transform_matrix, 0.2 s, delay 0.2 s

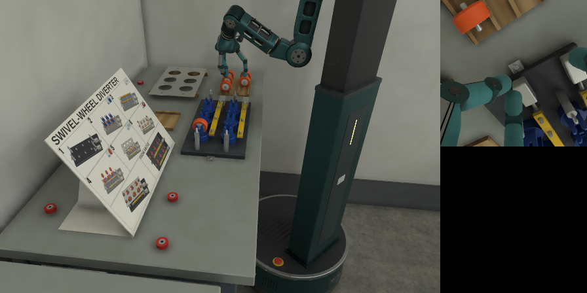R 340 136 121, -3 -1 -100, -95 31 3, 44, tips 0 -12 152, 59 34 153, -10 6 152. Base. Camera -655 1026 632, 64 -54 -55, -65 -76 1
matrix: -0.313 -0.949 -0.035 0.340 -0.949 0.314 -0.014 0.136 0.024 0.029 -0.999 0.121; gripper: 0.044; thumb: 0.000 -0.012 0.152; index: 0.059 0.034 0.153; middle: -0.010 0.006 0.152
base: 0.000 0.000 0.000

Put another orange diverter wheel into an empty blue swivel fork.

matrix: -0.313 -0.950 -0.007 0.387 -0.950 0.313 -0.004 0.050 0.006 0.006 -1.000 0.120; index: 0.058 0.034 0.153; middle: -0.010 0.006 0.153
